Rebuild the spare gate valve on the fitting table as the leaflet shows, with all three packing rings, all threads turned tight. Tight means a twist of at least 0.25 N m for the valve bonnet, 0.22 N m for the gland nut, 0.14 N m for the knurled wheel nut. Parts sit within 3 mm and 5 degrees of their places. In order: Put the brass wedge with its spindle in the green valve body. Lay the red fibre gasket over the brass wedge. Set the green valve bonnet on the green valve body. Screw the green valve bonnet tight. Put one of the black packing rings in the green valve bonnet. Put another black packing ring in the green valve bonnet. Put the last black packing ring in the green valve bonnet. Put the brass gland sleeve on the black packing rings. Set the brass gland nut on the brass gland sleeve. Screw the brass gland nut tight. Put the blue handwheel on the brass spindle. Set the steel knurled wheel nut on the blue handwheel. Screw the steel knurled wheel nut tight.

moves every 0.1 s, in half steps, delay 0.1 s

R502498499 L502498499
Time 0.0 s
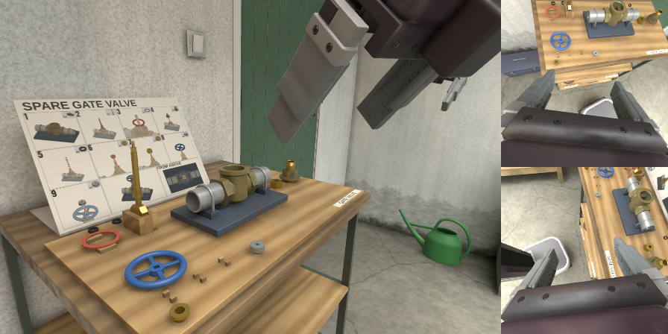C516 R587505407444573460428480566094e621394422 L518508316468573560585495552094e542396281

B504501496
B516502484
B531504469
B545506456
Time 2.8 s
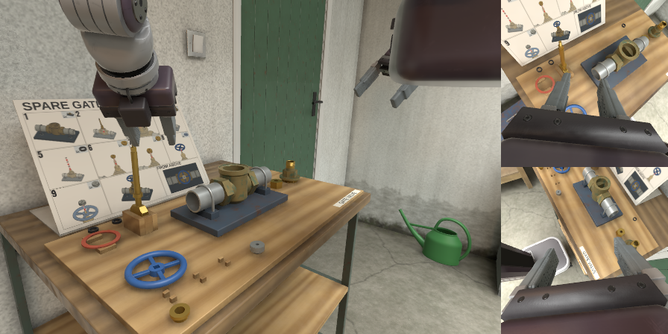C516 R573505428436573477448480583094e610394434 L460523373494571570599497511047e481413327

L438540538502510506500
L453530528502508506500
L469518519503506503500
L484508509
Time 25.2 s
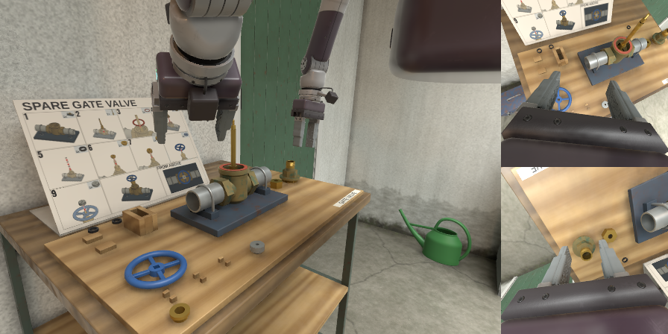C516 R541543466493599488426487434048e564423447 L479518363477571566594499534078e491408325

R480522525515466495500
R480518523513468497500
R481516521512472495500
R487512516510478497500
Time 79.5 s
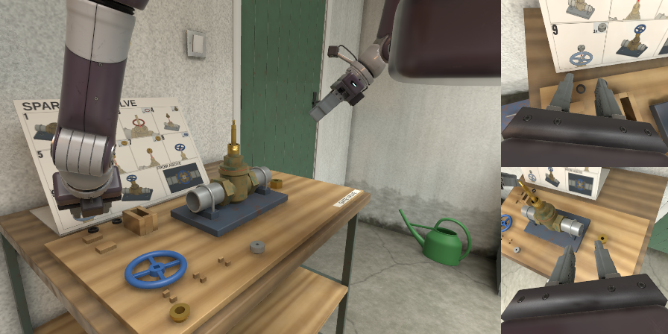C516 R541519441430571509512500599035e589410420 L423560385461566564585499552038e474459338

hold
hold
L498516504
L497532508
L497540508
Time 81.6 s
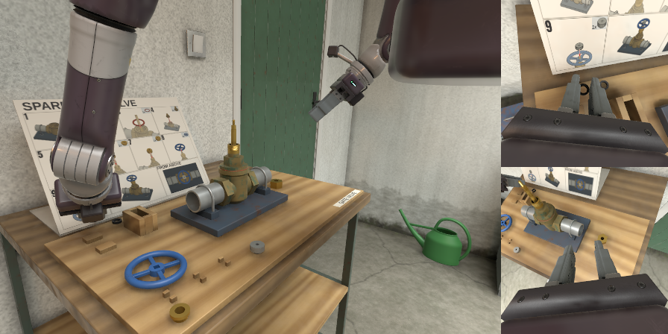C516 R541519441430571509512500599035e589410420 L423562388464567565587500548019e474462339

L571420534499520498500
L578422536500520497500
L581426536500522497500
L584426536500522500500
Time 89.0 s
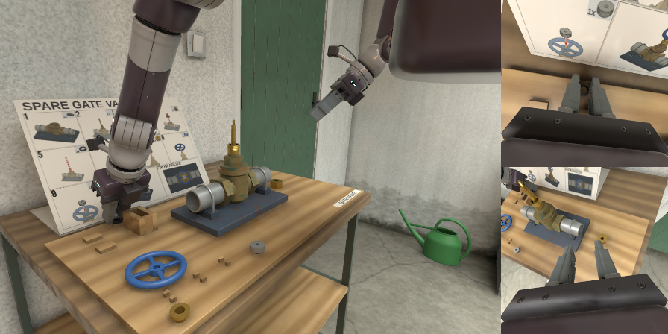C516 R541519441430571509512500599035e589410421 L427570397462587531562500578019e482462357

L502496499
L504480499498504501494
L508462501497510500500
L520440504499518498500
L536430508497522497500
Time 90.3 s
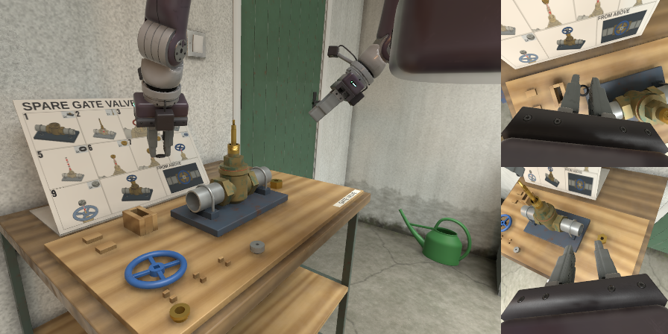C516 R541519441430571509512500599035e589410421 L454534407481589541591501541019e489423361

L582432522502532499500
L583434523502532499500
L589438524503532497500
L590444525504530499500
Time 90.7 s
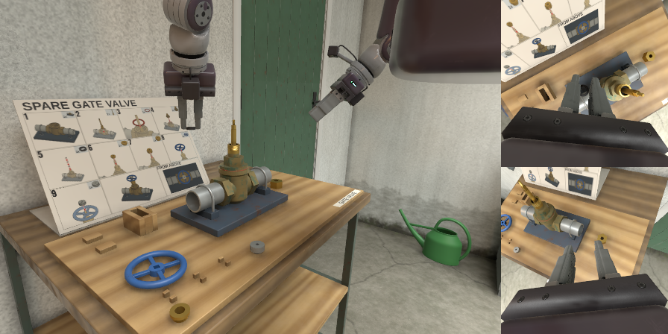C516 R541519441430571509512500599035e589410421 L470520412491589545598500520019e498409362

L590460525504530499500
L585476525504528499500
L565496518504520499500
L543508510503514500500
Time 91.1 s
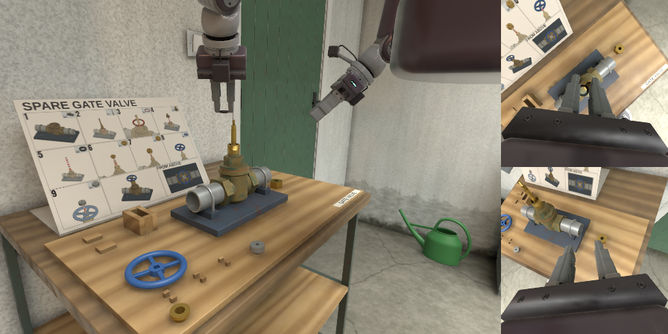C516 R541519441430571509512500599035e589410421 L488512418500587548600500500019e507401363

L522510505
hold
hold
hold
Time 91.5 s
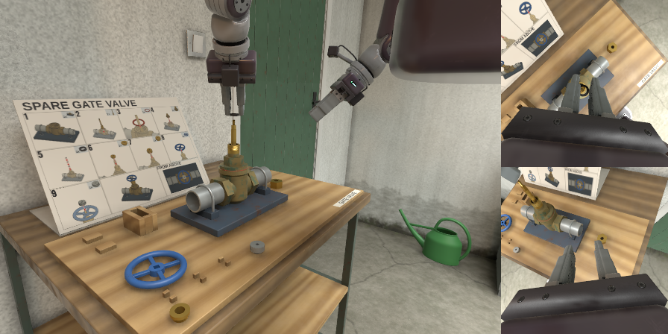C516 R541519441430571509512500599035e589410421 L492514419502587549600500495019e509402365

hold
L500512497
L499526498
L499532498
L499532498500500500500
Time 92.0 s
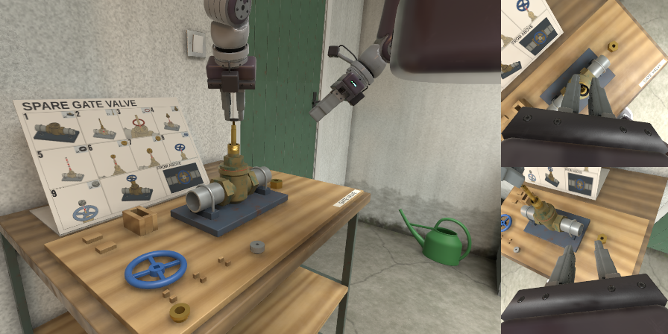C516 R541519441430571509512500599035e589410421 L492518419502587549600500495019e508404366

L500534497
L502536496
L502536496
L500532497
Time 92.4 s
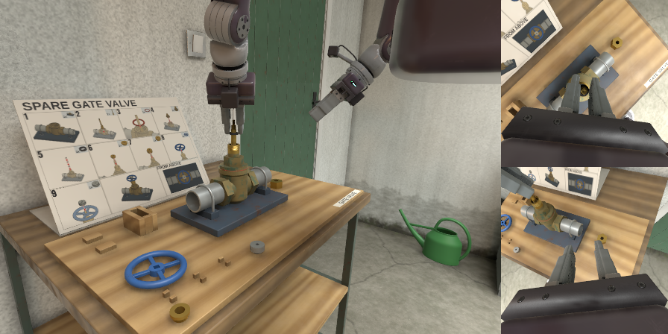C516 R541519441430571509512500599035e589410421 L492526419503587549600500495019e506410368

L500522497
L500510497500500500515
L502502499
hold
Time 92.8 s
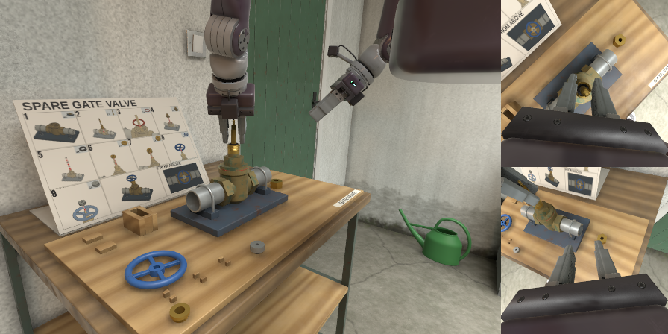C516 R541519441430571509512500599035e589410421 L492530419503587549600500495034e505415370

hold
L500498497
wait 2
L501482489
L500464476
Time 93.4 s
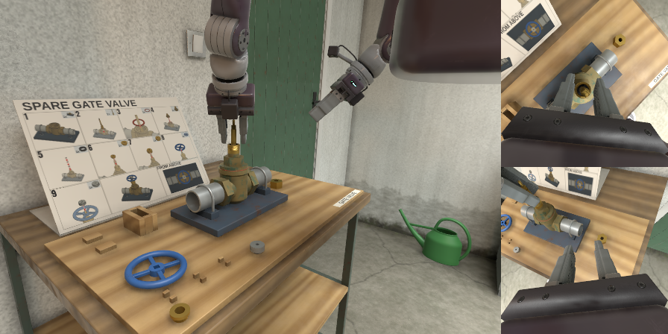C516 R541519441430571509512500599035e589410421 L492530419503587549600500495034e505415370

L499450459
L497448442500500500510
L492476423501492502500
L488512410501486502500
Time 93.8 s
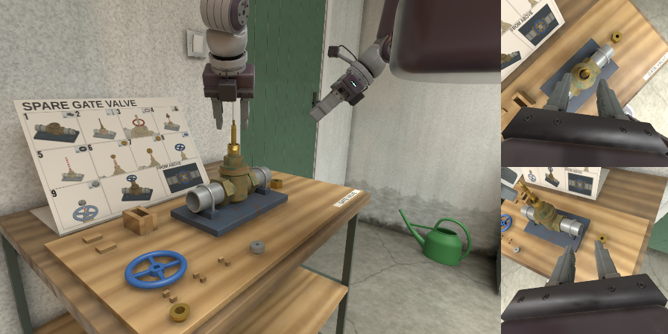C516 R541519441430571509512500599035e589410421 L491520409502587549600500496044e505406363

L487536403501482502500
L486544404504480502500
L484546405504478502500
L487546405503478503500
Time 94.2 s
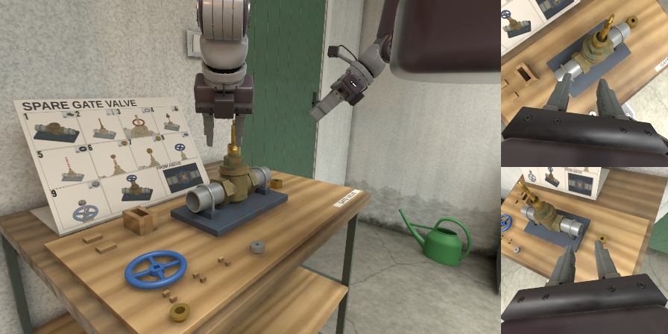C516 R541519441430571509512500599035e589410421 L488528390494586551600501510044e500408354

L487546405503480503500
L487546405505480503500
L487546405505480503500
L487546405504480502500
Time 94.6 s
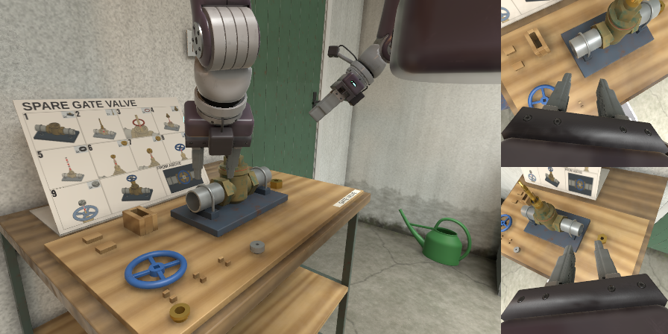C516 R541519441430571509512500599035e589410421 L486538370485583553597502525044e490419343

Re502500499 L486546407504480502500e447564411
L487546405505480503500e462564395
L487546405507480502500
L490546406507480502500
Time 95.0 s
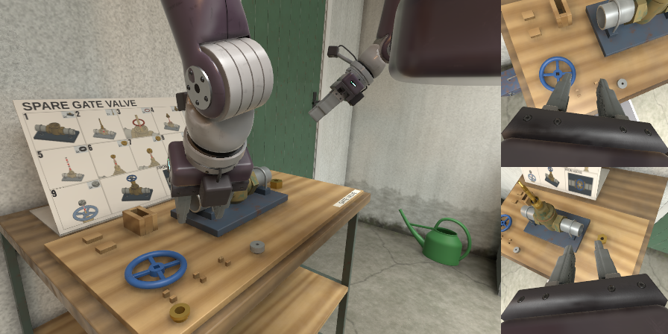C516 R541519441430571509512500599035e589410420 L483548351476581554592502538044e480432324

L490542411507482502500
L490538421504484502500
L492530438503486500500
L495520457503490500500
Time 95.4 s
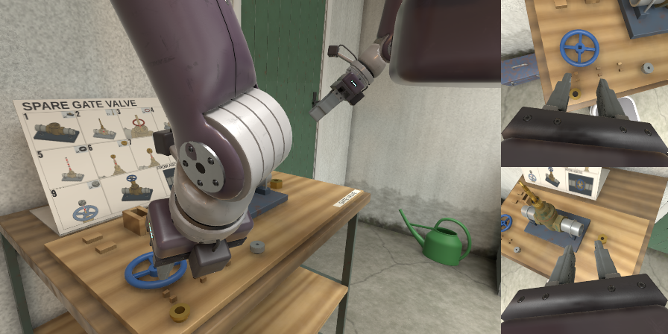C516 R541519441430571509512500599035e589410420 L480556333469578555587500550044e480444299

Re498500501 L499510477e515508474
hold
hold
hold
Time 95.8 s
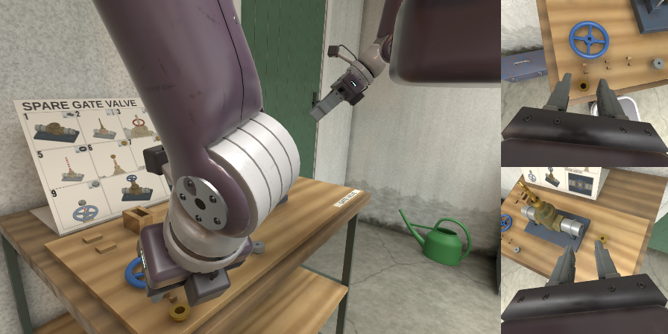C516 R541519441430571509512500599035e589410420 L480558329467577555585500552044e483447291

hold
hold
L500510503
L499520508
L498530510
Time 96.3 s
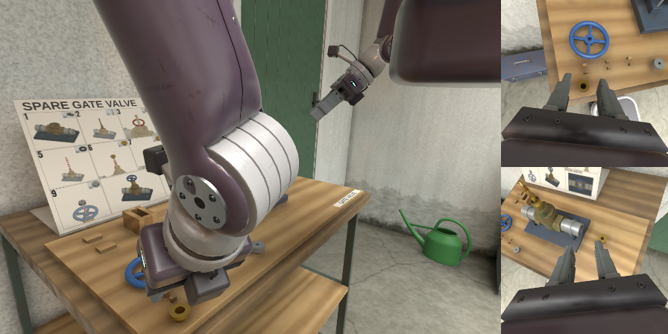C516 R541519441430571509512500599035e589410420 L480559330467577554585500552044e483448292

L498532510
L498530510
L498522507
L500512503
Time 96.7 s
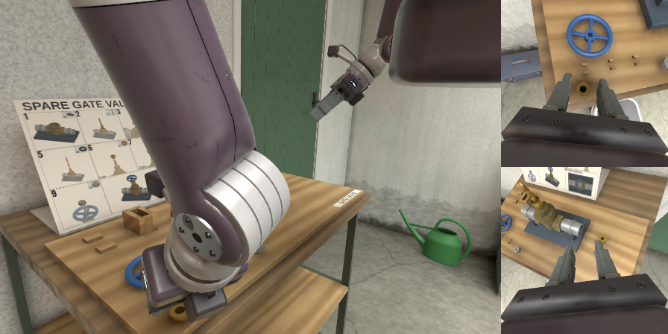C516 R541519441430571509512500599035e589410420 L479566332467577555585499552044e481454295

hold
hold
L502498499500500500474
hold
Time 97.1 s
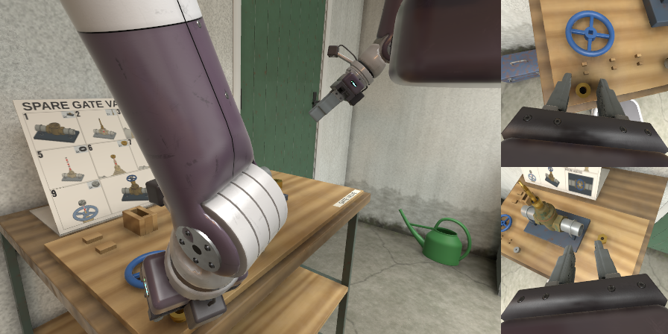C516 R541519441430571509512500599035e589410420 L479568332467577554585500552044e481456295

hold
hold
L503494500
L501478502498502501500
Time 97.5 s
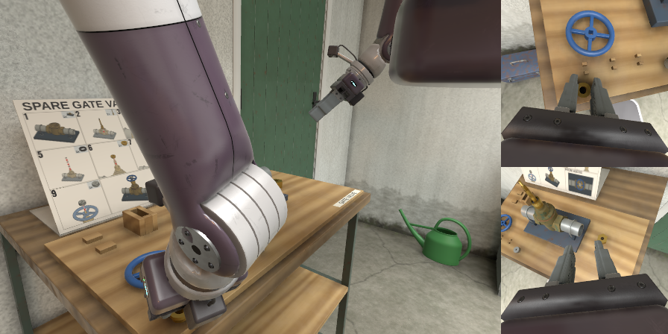C516 R541519441430571509512500599035e589410420 L479567332467577555585499552024e481456295

L502458506498506501490
L505442525499510498500
L509430545499514498500
L511426565500516500500
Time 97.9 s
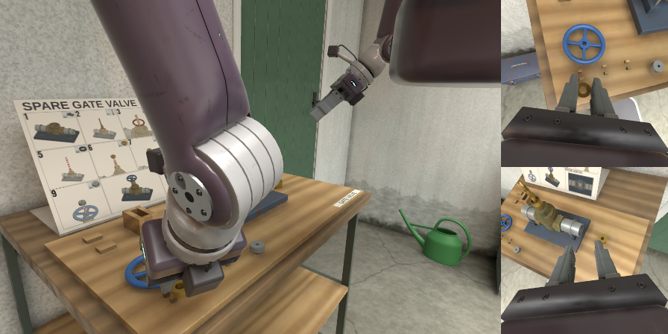C516 R541519441430571509512500599035e589410420 L479558335470578555588500548024e481448298

L513428579500518500500
L515432588502518499500
L516432592502518499500
L516434592503518500500
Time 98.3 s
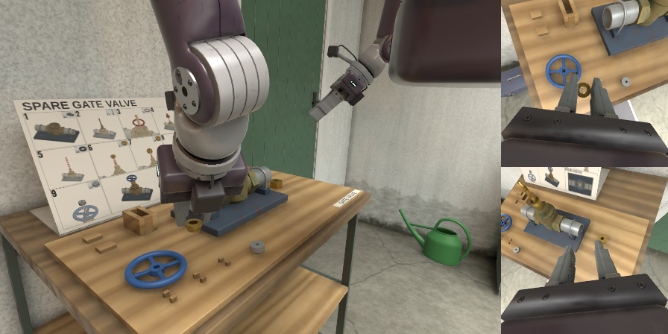C516 R541519441431571509512500599035e589410420 L481544351477579557593500537024e482432316

L516434589503518500500
L516434589502518499500e538434575
L516434589502518499500
L516436589503518500500
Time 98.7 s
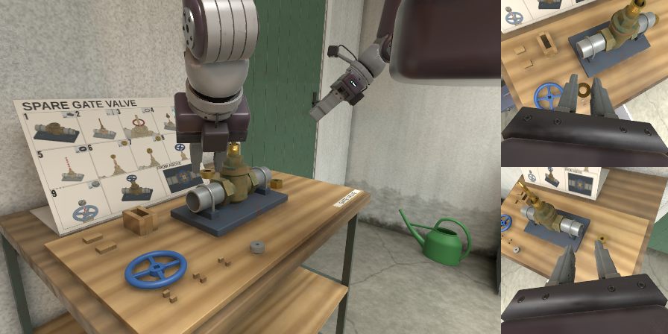C516 R541519441430571509512500599035e589410420 L484530370485579559597500525024e489417334

L517438591503518500500
L519438592502518499500
L517442593502518499500
L515448598504518499500
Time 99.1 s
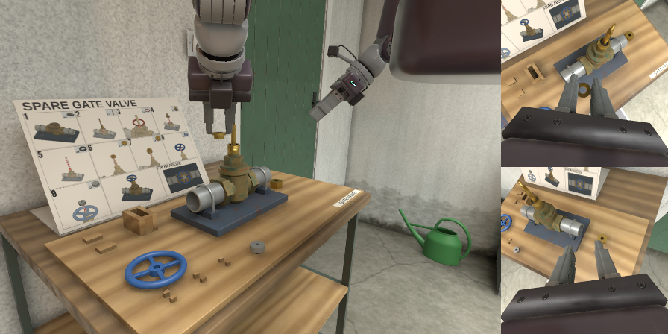C516 R541519441430571509512500599035e589410421 L487518389492579561599500513024e500405345

L518456601504518499500
L518472598503518500500
L516486592503516500500
L512500572503512500500
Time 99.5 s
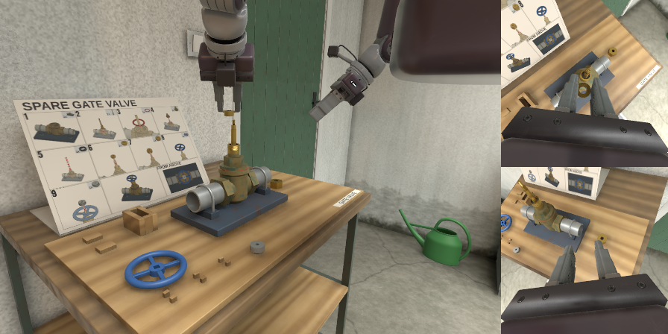C516 R541519441430571509512500599035e589410421 L490511410500578562600500500024e507401354

L509510547503508500500
L505508522
hold
hold
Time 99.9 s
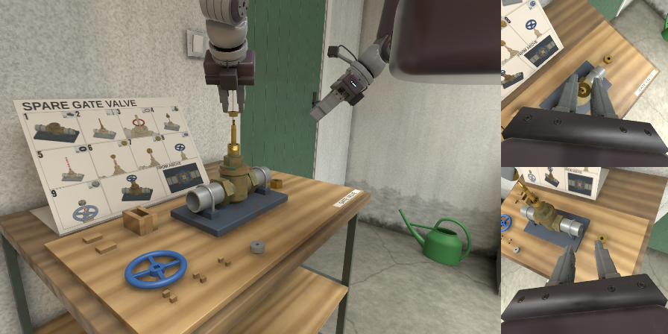C516 R541519441430571509512500599035e589410421 L491512419503577563600500495024e508404360

hold
hold
L503502500494500500500
L503504500487500500500
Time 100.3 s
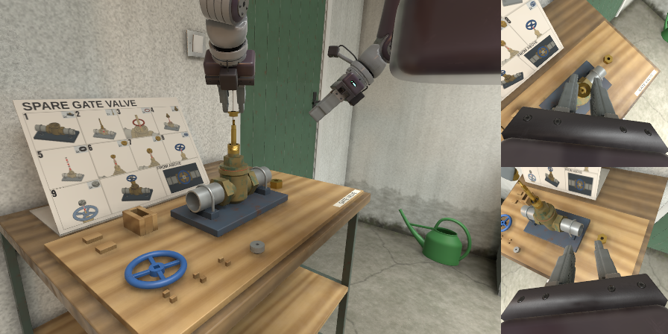C516 R541519441430571509512500599035e589410421 L491512418503578563600500496024e508404360

L503508500480500501500
L502510499477500501500
L500514497481500503500
L502520499489500502500
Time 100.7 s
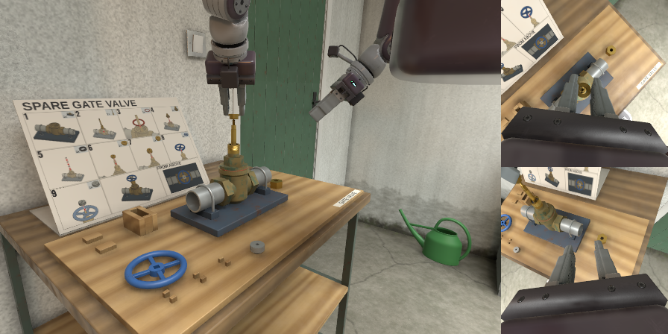C516 R541519441430571509512500599035e589410421 L492514419503586551600500495024e509403363

L502526499
L500530497
L500534497
L502536496
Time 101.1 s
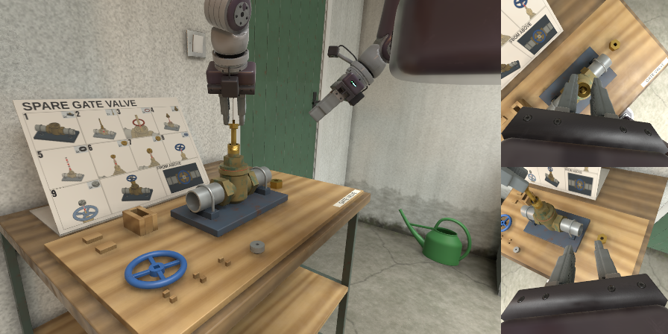C516 R541519441430571509512500599035e589410421 L492521419502588548600500495024e508407366

L500536497
L500530497
L500520497
L502510496500500500514
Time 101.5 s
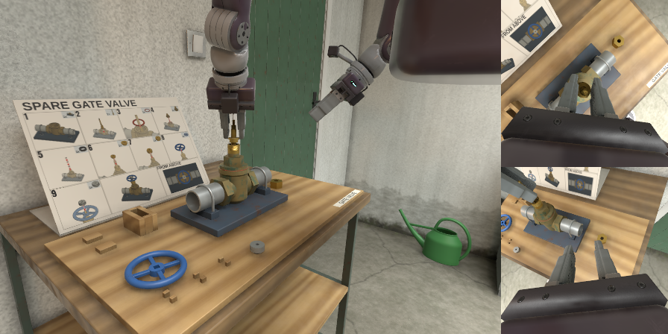C516 R541519441430571509512500599035e589410421 L492528419502588548600500495024e507413368

L502502499
hold
hold
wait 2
R497506500502494496519 L500480487
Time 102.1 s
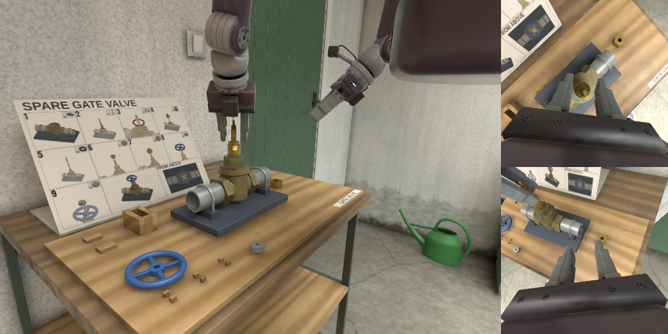C516 R541519441430571509512500599035e589410421 L492529419502588548600500495038e506414368

R494514502502488490500 L499462474
R490520503504480486500 L498446457
R487526506506476482500 L493440440
R487532506507472481500 L485454418506490500500
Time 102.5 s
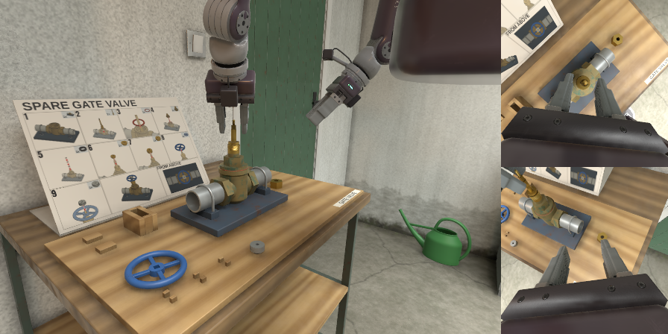C516 R540522442434575504504498600054e587411423 L491522414502587549600500495038e507408364

R485532507507470481500 L476478402513480502500
R485530507507470481500 L474496393514476504500e481496432
R488530508506470479500 L471504393515474505500e474506436
R488530508507468481500 L471508393517474504500e464512433
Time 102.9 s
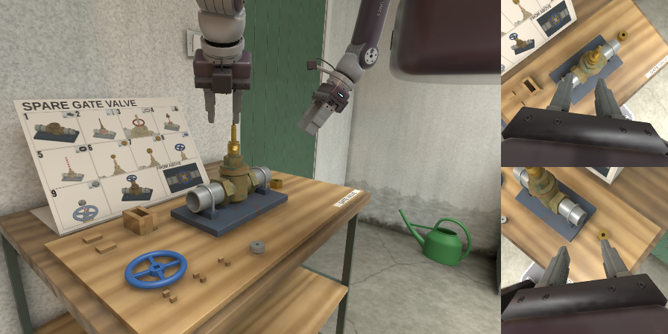C516 R537529444445584495482494598054e580414428 L487516396495584555600501507038e505401350

R487530509506468482500 L471508393518474503500
R487530509507468484500 L474506399517476501500
R488530508507466484500 L476504407514478501500
R488528508505466485500 L481504426511482501500
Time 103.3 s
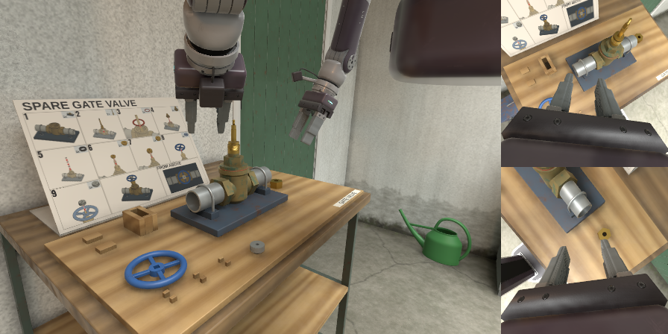C516 R534536446460591487458494591054e571418434 L482517374483576563597501525038e497405335

R489528509507466486500 L490502448508488501500
R491528511507466486500 L495502473504494502500
R491528511506466489500
R489528512506466489500
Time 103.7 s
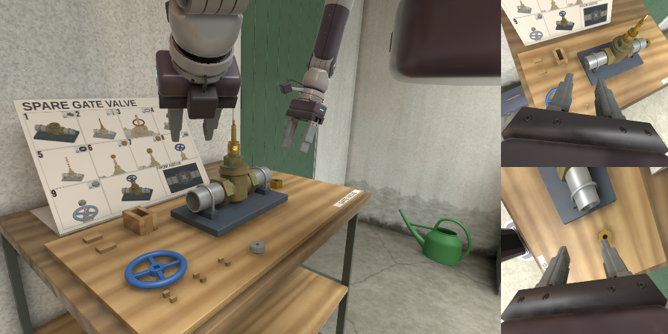C516 R531542448473595482436496577054e563423439 L479518363477571566594500534038e493408324

R488526510508466491500
R489526509508464491500
R489526509509464492500
R489526512509464492500
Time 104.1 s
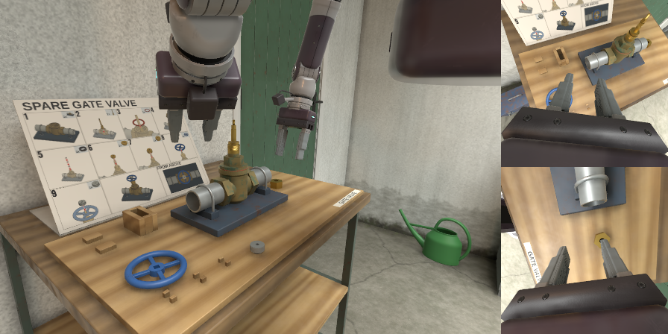C516 R528548451485597481418499558054e556429440 L479518363476571566594500534038e493408324

R488524513510466494500
R488524510512466495500
R488524510512464495500
R489522512512464495500
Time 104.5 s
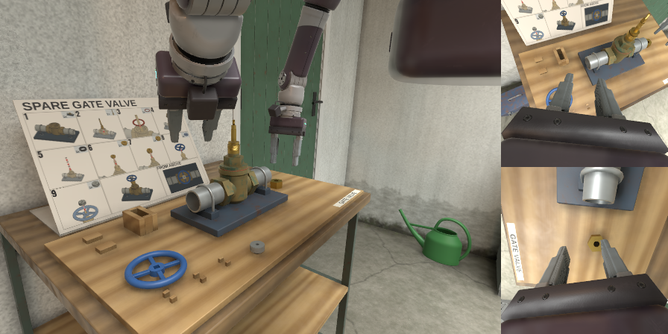C516 R526554453494599485406500534054e552435440 L479518363476571566594500534038e493408324

R489522512513466497500
R489520512514468498500
R491518511513470500500
R492514509510478499500
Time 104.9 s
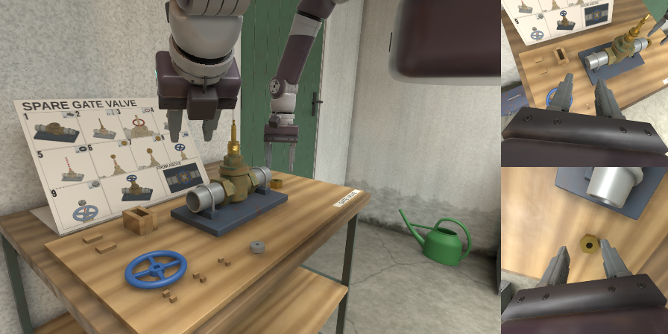C516 R523559456500600493400501509054e548440438 L479518363476571566594500534038e493408324

R494508505507484499500
R498504501
hold
hold
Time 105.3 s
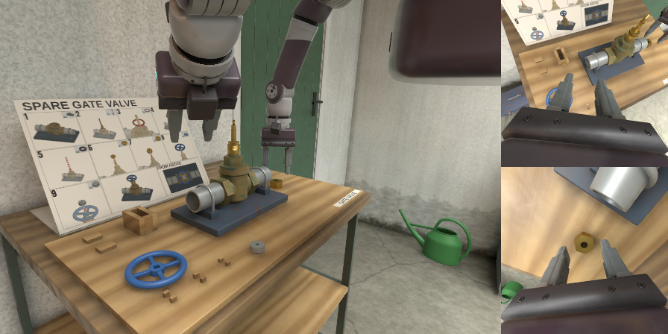C516 R521562458501600498400501496054e546443437 L479518363476571566594500534038e493408324

hold
R503508500
R503522500
R503530500503502500500
R501534502
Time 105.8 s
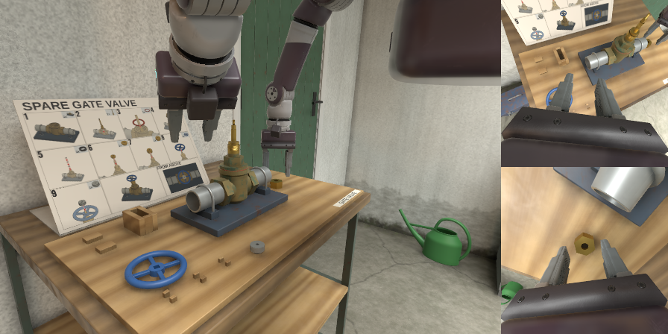C516 R522564458501600498400501497054e546445437 L479518363476571566594500534038e493408324

R501530502
R503522500500502500500
R503512500
hold
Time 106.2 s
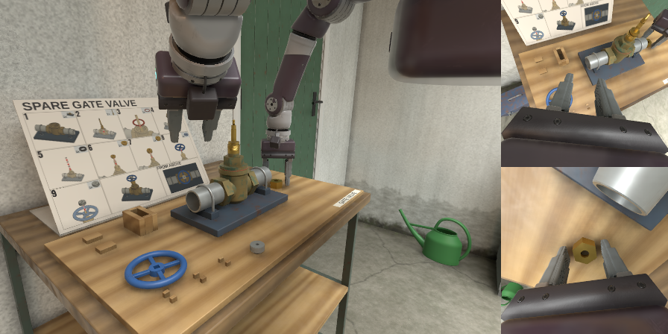C516 R522571458501600499400501498054e546451437 L479518363476571566594500534038e493408324

hold
R502496499501500502468
hold
hold
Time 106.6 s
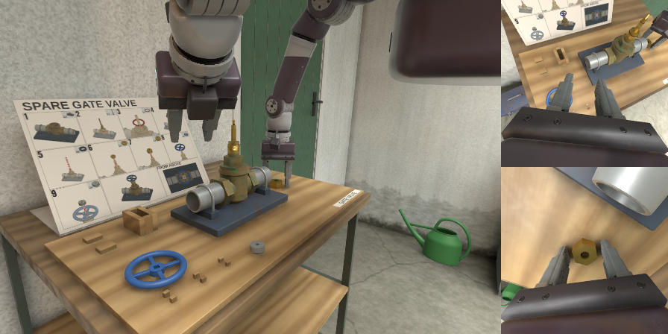C516 R522571458501600500400501498045e546452437 L479518363476571566594500534038e493408324

hold
R502496499500498500500
R502484499500492500500
R502466499500486500500
R498444494500476500500
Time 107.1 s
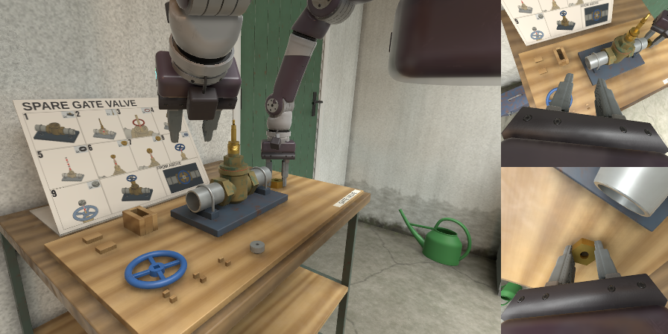C516 R522570458501600500400501496035e546450437 L479518363476571566594500534038e493408324

R493428485499468498500
R487420479499464498500
R483418475497462500500
R481418472498460501500
